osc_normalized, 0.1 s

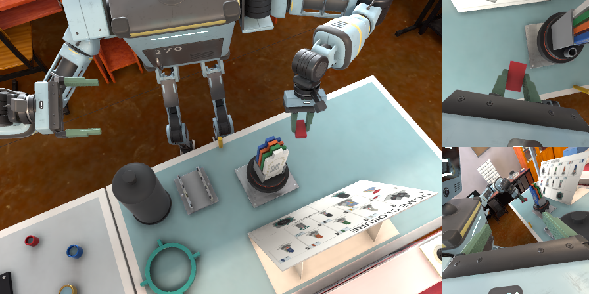R 422 -222 348, -2 97 -23, 95 -5 -31, 110. L 439 314 118, 33 -5 -94, -13 -99 0, 31. Base. Camera 901 32 951, -47 3 -88, 16 99 -5

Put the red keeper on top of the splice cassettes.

[0.000, 0.000, 0.000, 0.000, 0.000, 0.000, -1.00, 0.045, -0.050, 0.122, -0.003, -0.001, 0.056, 1.00, 0.000, 0.000, 0.000]
